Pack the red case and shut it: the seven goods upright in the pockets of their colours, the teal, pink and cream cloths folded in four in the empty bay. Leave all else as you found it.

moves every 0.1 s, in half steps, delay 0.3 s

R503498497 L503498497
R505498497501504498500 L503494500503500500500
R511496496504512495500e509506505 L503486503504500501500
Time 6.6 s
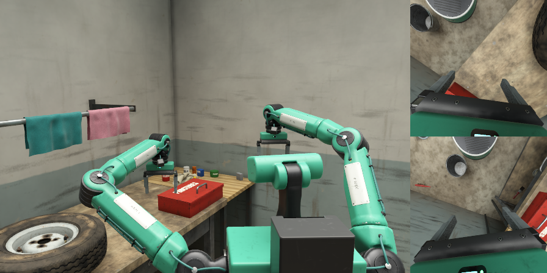C510 R570593595500600500400500501110e621560519 L449621576500600499400500501110e411586493

R521492494507520495500e514502501 L505478504507500501500
R526490493508528493500 L505472507511500499500
R528488491509532489500 L504468508513500500500
R526488490510532488500 L502466507513500500500
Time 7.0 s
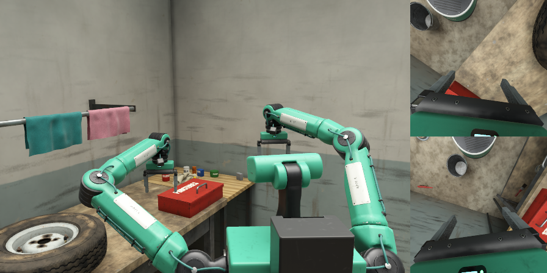C510 R571593595502600502400502507110e622560519 L449620576500600501400499501110e411586493

R526488493510532490500 L504468508513500500500
R529488493509532492500 L505468509513500500500
R529488493509532489500e501496496 L507468511513500500500
R529488493509532489500e501498498 L505468509513500500500
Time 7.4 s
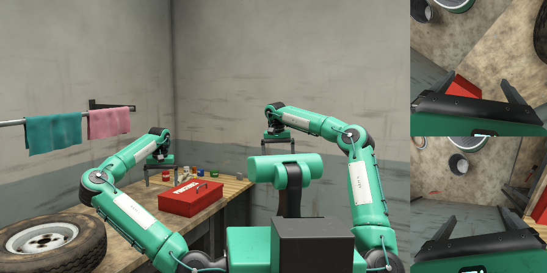C510 R577591593511599508405508530110e623557515 L450613578500599511400500501110e411585492

R528488491509532489500 L504470508513500500500
R529488490509532489500 L505468507513500500500
R529488490509532489500e503500500 L505466507513500500500
R529488490510532490500e503502503 L504468508513500500500
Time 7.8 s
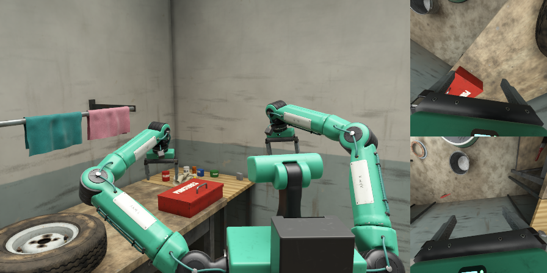C510 R582589593519598510414511551110e624555512 L451608581500598519400500501110e411583491

R529488493510532490500e494498498 L505470509513500500500e507490495
R528486491509532489500 L504468508513500500500e503494500
R527486489509532489500 L504466508513500500500e499506507
R527488489509532489500 L504468508513500500500e500508510
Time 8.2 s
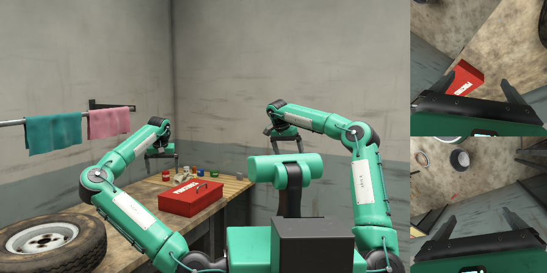C510 R589586591530595511433513573110e625553510 L451600583500596529400500501110e412582490

R527490489509532489500e499506507 L504468508513500500500
R529488490509532489500e504506511 L505468509513500500500
R530488488509532489500e495502503 L507466508513500500500
R527488489509532489500e486498499 L505466507513500500500
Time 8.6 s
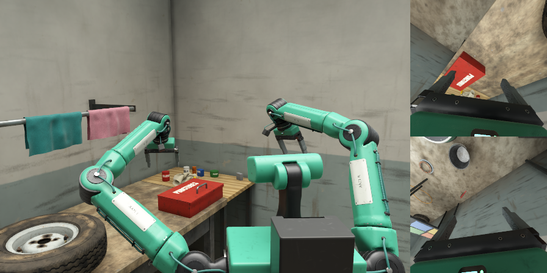C510 R594584589541591508454512588110e622551508 L451594586500592538400500501110e412582490

R526488487510530490500e486498499 L502468507514500498500
R527486489510532490500 L504468508513500500500
R527486489509532489500 L507466508513500500500
R529488490509532489500 L508466509513500500500
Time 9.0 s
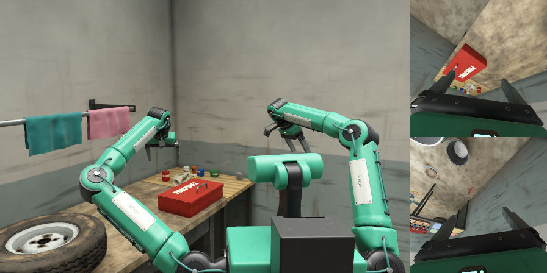C510 R600581588549587504478508597110e622551508 L452587588500588547400500501110e412581489

R524490489508528491500 L505472507510500500500
R518492491505520494500e483498499 L503478503508500499500
R511494493504512495500 L503486500506500499500
L501494498
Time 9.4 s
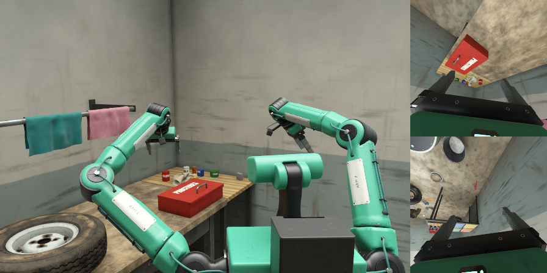C510 R606579586556583497502502600110e620551507 L453580590500584555400500501110e413580489

hold
hold
hold
hold
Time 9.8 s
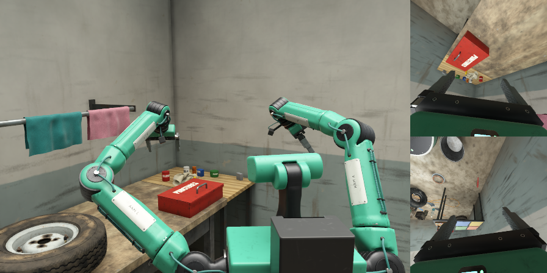C510 R607578585558581494510500600110e618550506 L453578591501582557400500501110e413580489

hold
R504498495 L505496494
hold
R504498495
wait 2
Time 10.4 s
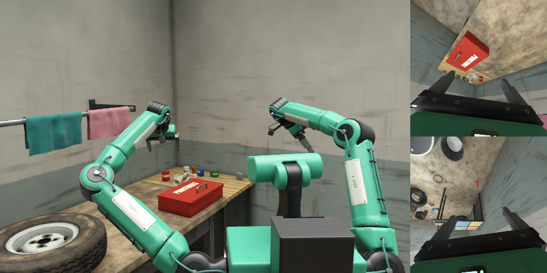C510 R607578585558582494510500600110e618550506 L453578591501582557400500501110e413580489

R509510479499498507500e531500494 L513496484504500501500
R515520459502498514500e568496480 L528494469510500500500
R526528439502498522500e593492464 L545488451516500500500
R528536427501496527500e613502462 L552488442518500499500e480520484
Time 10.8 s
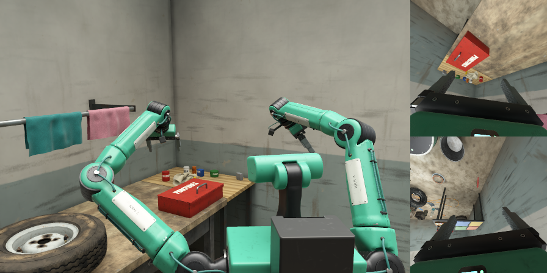C510 R607578584557582495509500600110e618550506 L453578591501582558400500501110e413579489

R527540422501496527500e619512457 L553490440518500499500e480522486
R527540425501498527500e617524461 L552494445518500499500e485520490
R526540423500498528500e617536463 L552492442518500499500e487518494
R526538423500496528500e619550467 L553492440518500499500e492512494
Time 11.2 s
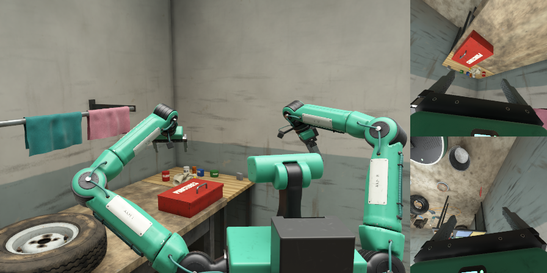C510 R612586571543590497507500600110e638549498 L463577580500574567400500501110e409582484

R529538423500496528500e613560468 L555490442518500499500e496508499
R529538423500498528500e605564462 L553490440518500499500e499504502
R526538423500498528500e602576466 L552490442518500499500e502500501
R525536425501496527500e593578464 L549490442517500498500e504498508
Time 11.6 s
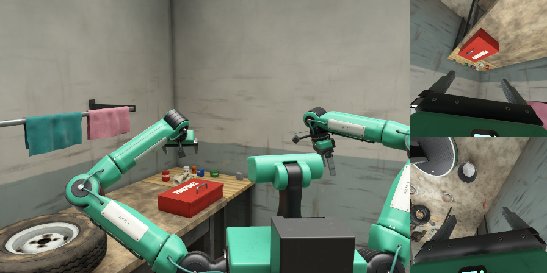C510 R618594554524597499504500600110e664556489 L474575568500564577400500501110e406586481

R522528441501496521500e566562469 L540494453513500500500e505496509
R514518460499498514500e545548482 L528496469510500500500
R504508480e522528498 L513498484
R501502493499500502500 L502498494
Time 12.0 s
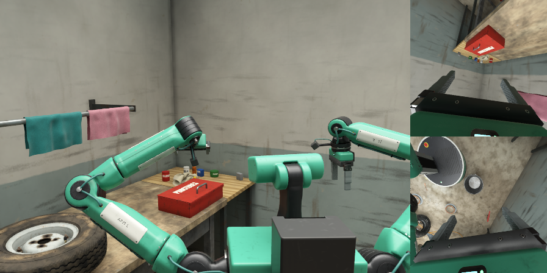C510 R623602540506600500502500600110e687572480 L484573557500554584400500500110e406586482

hold
hold
R500498497
hold
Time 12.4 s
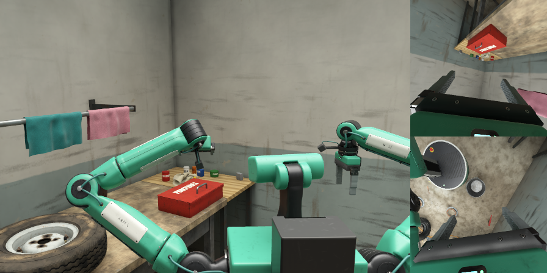C510 R625605535499600500501500600110e693578478 L488573553500550587400500500110e407585482

R498498499 L498500499
hold
R498498499
hold
hold
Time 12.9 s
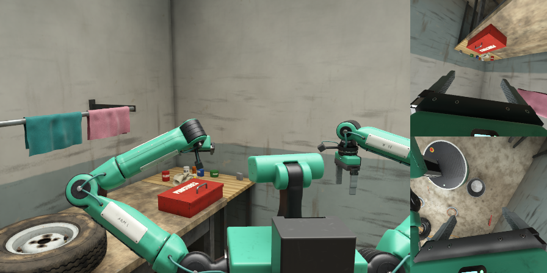C510 R625604535499600500501500600110e693578478 L488573553500550587400500500110e407585482

hold
B501501505
B503502513
B505503523
B507504532
B509505541
